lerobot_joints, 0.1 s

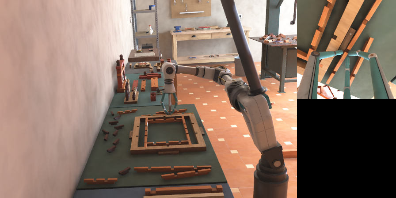R joints 95 93 -64 100 -86 100 -82, 477 -508 19, 2 2 -100, -1 -100 -2, 18, tips 0 -21 197, 9 8 197, -8 9 197. Torso joints 125. Base. Camera 549 1380 710, 3 -96 -29, -100 -1 -6
{"j1.pos": 94.7, "j2.pos": 93.1, "j3.pos": -63.8, "j4.pos": 100.0, "j5.pos": -86.4, "j6.pos": 100.3, "j7.pos": -82.0, "grip.pos": 10, "thumb_x.pos": 0.0, "thumb_y.pos": -20.9, "thumb_z.pos": 196.9, "index_x.pos": 9.5, "index_y.pos": 8.5, "index_z.pos": 197.0, "middle_x.pos": -8.3, "middle_y.pos": 8.7, "middle_z.pos": 196.6, "t1.pos": 125.1, "forward.pos": 0.0, "left.pos": 0.0, "turn_left.pos": 0.0}

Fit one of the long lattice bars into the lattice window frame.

{"j1.pos": 94.4, "j2.pos": 92.1, "j3.pos": -63.9, "j4.pos": 100.0, "j5.pos": -87.6, "j6.pos": 101.2, "j7.pos": -81.3, "grip.pos": 10, "thumb_x.pos": 0.0, "thumb_y.pos": -19.2, "thumb_z.pos": 196.8, "index_x.pos": 9.4, "index_y.pos": 8.5, "index_z.pos": 196.5, "middle_x.pos": -8.3, "middle_y.pos": 8.8, "middle_z.pos": 196.1, "t1.pos": 124.9, "forward.pos": 0.0, "left.pos": 0.0, "turn_left.pos": 0.0}
